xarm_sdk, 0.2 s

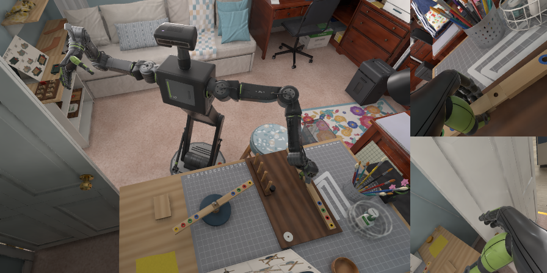R 370 -335 1387, 41 77 -49, 84 -52 -13, 96, tips 15 -12 123, 21 106 124, 4 106 125, -13 107 122, -28 104 102. L 191 749 924, 0 1 -100, 54 -84 -1, 24, tips 17 -26 124, 21 -66 126, 4 -65 125, -12 -64 121, -28 -61 109. Base. Camera 854 493 1970, -54 -26 -80, -39 92 -3
right.set_servo_cartesian([370.3, -334.5, 1386.8, -165.6, -59.6, 45.7])
right.set_gripper_position(850)
right.move_thumb(14.9, -12.0, 123.1)
right.move_index(21.1, 105.6, 124.2)
right.move_middle(3.9, 106.3, 125.3)
right.move_ring(-12.5, 106.7, 121.6)
right.move_little(-28.1, 104.4, 102.2)
left.set_servo_cartesian([190.5, 748.8, 924.5, -179.5, 0.0, 32.5])
left.set_gripper_position(211)
left.move_thumb(16.6, -26.3, 124.1)
left.move_index(20.5, -65.5, 125.7)
left.move_middle(4.4, -64.9, 125.0)
left.move_ring(-12.5, -64.0, 121.2)
left.move_little(-27.6, -60.8, 109.0)
base.move(0.0, 0.0, 0.0)

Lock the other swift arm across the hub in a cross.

right.set_servo_cartesian([370.4, -334.8, 1386.7, -165.5, -59.6, 45.6])
left.set_servo_cartesian([215.4, 733.5, 932.3, -179.6, 0.0, 23.5])
left.set_gripper_position(80)
left.move_thumb(18.1, -58.4, 111.5)
left.move_index(20.3, -45.5, 118.7)
left.move_middle(4.7, -55.2, 121.2)
left.move_ring(-12.1, -59.9, 120.1)
left.move_little(-27.5, -60.7, 109.0)
